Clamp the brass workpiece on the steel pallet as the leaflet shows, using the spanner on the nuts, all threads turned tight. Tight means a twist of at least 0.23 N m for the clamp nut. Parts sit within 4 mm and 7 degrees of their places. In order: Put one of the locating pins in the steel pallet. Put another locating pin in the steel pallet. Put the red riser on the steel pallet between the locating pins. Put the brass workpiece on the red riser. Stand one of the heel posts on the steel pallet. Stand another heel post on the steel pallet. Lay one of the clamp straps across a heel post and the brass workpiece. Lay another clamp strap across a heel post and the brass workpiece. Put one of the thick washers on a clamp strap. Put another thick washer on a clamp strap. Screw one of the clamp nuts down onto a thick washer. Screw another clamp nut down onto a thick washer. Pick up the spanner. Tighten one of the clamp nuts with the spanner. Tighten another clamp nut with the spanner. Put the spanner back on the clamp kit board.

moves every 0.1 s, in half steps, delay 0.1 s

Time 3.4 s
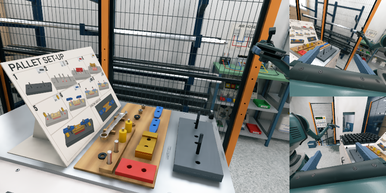C521 R623516427467507406407481531110e705549465 L585520292481507598598497519110e654562247

hold
B502499504
B507497514
B514494527
B522492541
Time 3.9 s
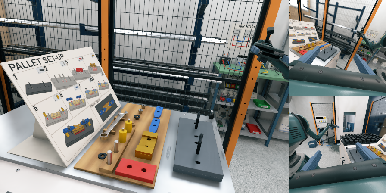C521 R618516426471507405406481528110e698549467 L585520288477507597597497523110e655562247

B528490552
B533488562
B537487569
B540486575
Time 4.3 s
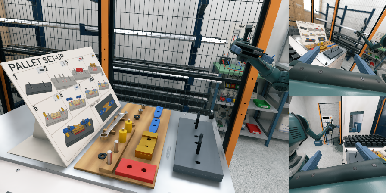C521 R595516417485507401403481513110e674549470 L583520277463507593593497537110e659562246

B541486577
B541486576
B539487573
B535488567
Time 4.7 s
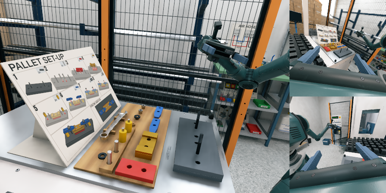C521 R565516399508507401402481491110e630549467 L584520259443507582582497557110e665562246

B531489559
B525491548
B519493536
B512495523
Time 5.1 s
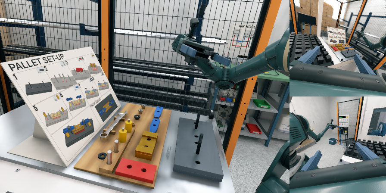C521 R544516380525507403405481474110e591549457 L588520246430507571571496571110e671562247

hold
hold
hold
hold
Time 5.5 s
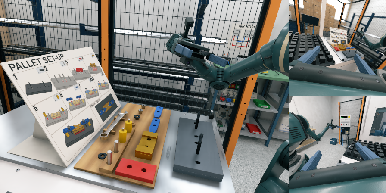C521 R543516378527507404406481472110e588549456 L589520245428507570569497572110e671562247

hold
hold
hold
hold
R501502497502500499500
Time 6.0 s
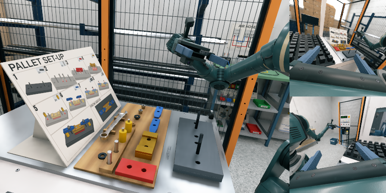C521 R543516378527507404406481473110e589549456 L589520245428507570569497572110e671562247

R501506490507498496500e492498498
R500512481512498493500e485498495
R501518471518496487500e479496492
R502524466525496483500e473492491
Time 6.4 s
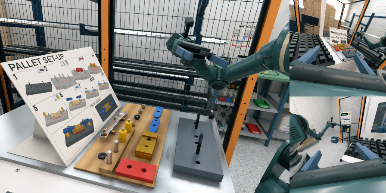C521 R543518374529513405405489470110e586549455 L589520245428507570569497572110e671562247

R504530460532498483500e468488489
R503536456538500482500e462484488
R502542454543504478500e459480487
R499546456548508478500e457476487
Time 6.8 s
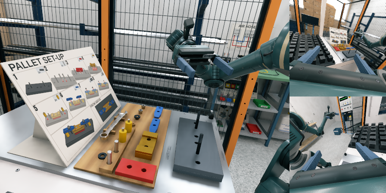C521 R544525366533530410406508468110e580547453 L589520245428507569569497572110e671562247

R498548462551514480500e457474487
R495550468555520483500e455466488
R487552475557526486500e456460489
R481550484555534490500
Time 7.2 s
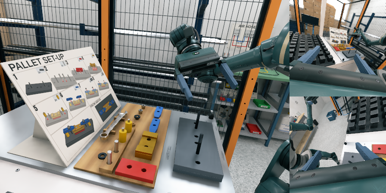C521 R543537357529562427406532491110e568539449 L589520245428507569569497572110e671562247

R474546495553540495500e465456493
R468542505548544499500e470452497
R463536513546548502500e473452498
R461530521539550507500e480458498
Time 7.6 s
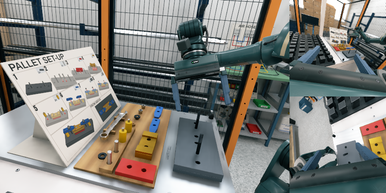C521 R537545357513583445409532527110e563532448 L589520245428507569569497572110e671562247

R459522525534550510500e484460500
R458516528528550511500e488462503
R459510529522546513500e490464504
R464506529517542513500e494470506
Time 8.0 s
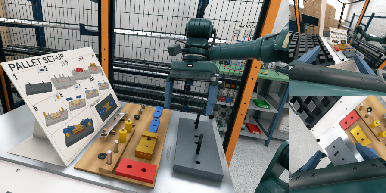C521 R529550362490594466424515564110e559523448 L589520245428507569569497572110e671562247

R469502526513536513500e497474507
R474500523510530513500e499480505
R479500520506522510500e500482504
R487500513504516507500
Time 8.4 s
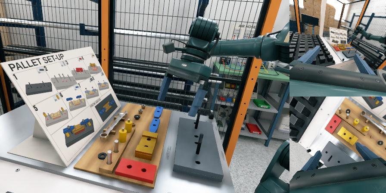C521 R522550368474594479442502582110e558517449 L589520245428507570569497572110e671562247

R493498507
hold
hold
hold
R500486500
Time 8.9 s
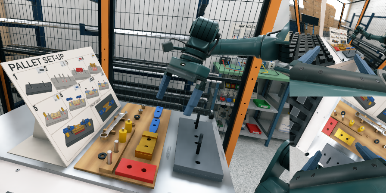C521 R521550369471594482446500584110e558516449 L589520245428507570569497572110e671562247

R493474497500500500460
R462486481500498500460
R428510462500496500460
R407534451500494500460
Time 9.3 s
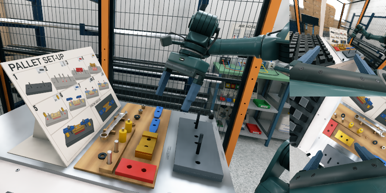C521 R516547367472594481445500584093e554518443 L589520245428507569569497572110e671562247

R400544448499494503460
R398546448499492503460
R399548449499492503460
R408552453499494503467
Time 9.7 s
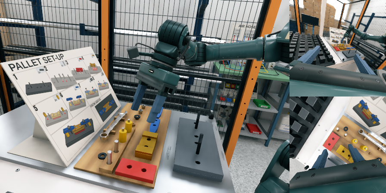C521 R497555357473594480442500581062e548522431 L589520245428507569569497572110e671562247

R422554461499494503500
R447546474
R470540485
R488528496
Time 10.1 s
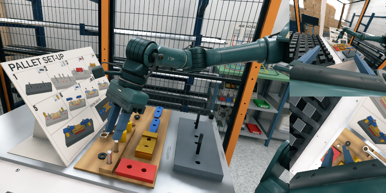C521 R481566349473594479439500579029e544525417 L589520245428507569569497572110e671562247

R496516500
R500506500
hold
hold
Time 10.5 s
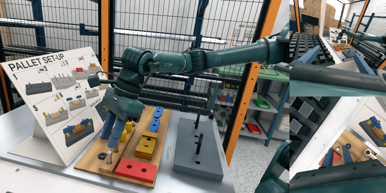C521 R480570348472594479439500579029e544526416 L589520245428507570569497572110e671562247

hold
R502512499
R503524498
R503536498
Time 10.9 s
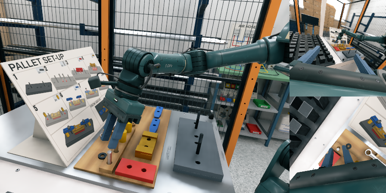C521 R480572348472594478439500579029e545527416 L589520245428507570569497572110e671562247

R502540499
R500538500
R500530500
R500520500
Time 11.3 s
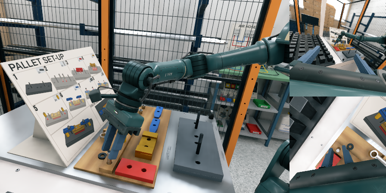C521 R480580348472594479439500579029e546530415 L589520245428507570569497572110e671562247

R500512500
R500506500
hold
hold
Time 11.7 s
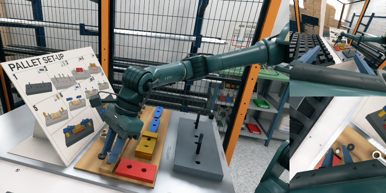C521 R480582348472594479439500579029e546531415 L589520245428507570569497572110e671562247

R500500500500500500478
hold
hold
hold
hold
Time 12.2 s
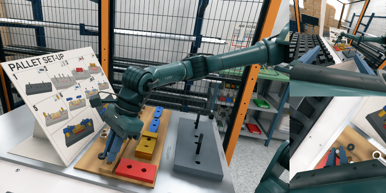C521 R480582348472594479439500579011e546531415 L589520245428507570569497572110e671562247

hold
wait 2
R500486500
R504468502
R519452507500498500500
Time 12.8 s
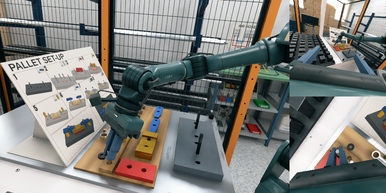C521 R480579348472594478439500579011e546530416 L589520245428507570569497572110e671562247

R541448517500496500500
R572464529500486500500
R599484540502474499500
R613498546501470497500
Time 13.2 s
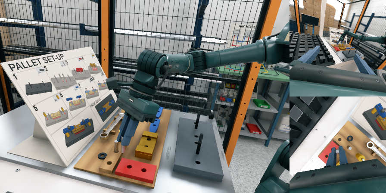C521 R494571354474594476431499572011e549527430 L589520245428507570569497572110e671562247

R615500547501472497500
R615502547501474497500
R614502545499474498500
R617502546499474498500
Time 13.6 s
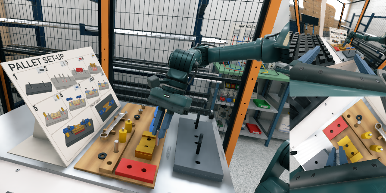C521 R515571362478594472420499560011e556524444 L589520245428507570570497572110e671562247

R614502545501472497500
R608504542501472497500
R596508538502474499500
R572512529500482500500
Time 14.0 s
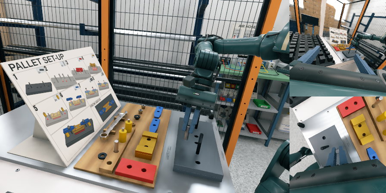C521 R538571372484594469410499543011e568515459 L589520245428507570570497572110e671562247

R544512518499492498500
R521512508
R509512504
hold
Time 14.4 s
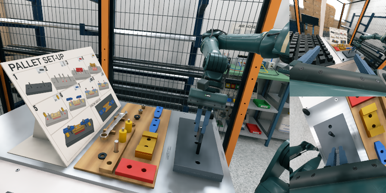C521 R547574375487594468407500538011e574509464 L589520245428507570569497572110e671562247

R500502500
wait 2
R500502500
R498506501
R498508501
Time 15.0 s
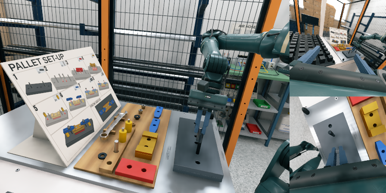C521 R547575375487594468407500538011e574509464 L589520245428507570569497572110e671562247

R498510501
R500510500
R500510500
R500510500
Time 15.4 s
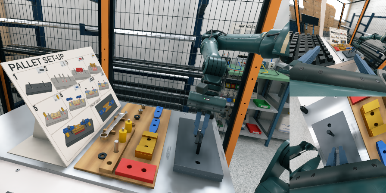C521 R547577375487594468407500538011e573510464 L589520245428507570569497572110e671562247

R500510500
R499512498
R499510498
R499508498498500501500
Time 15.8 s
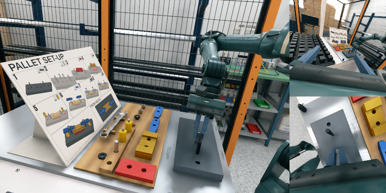C521 R547579376487594468407500538011e573511464 L589520245428507570569497572110e671562247

R499508498
R499506498
hold
hold
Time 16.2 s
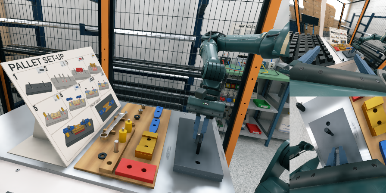C521 R547580376486594468407500538011e573511464 L589520245428507570569497572110e671562247

R500500500500500500500
hold
hold
hold
R500500500500500500514
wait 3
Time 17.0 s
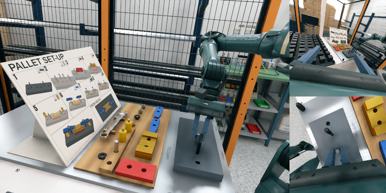C521 R547580376486594468407500538022e573511464 L589520245428507570569497572110e671562247

hold
hold
R500488500
R499472498
R495452499
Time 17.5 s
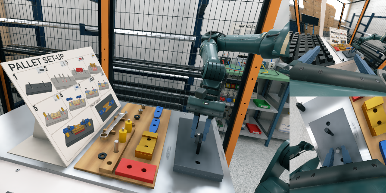C521 R547579376487594468407500538025e573510464 L589520245428507570569497572110e671562247

R484442496500500500504
R448454487
R409476478
R387492473
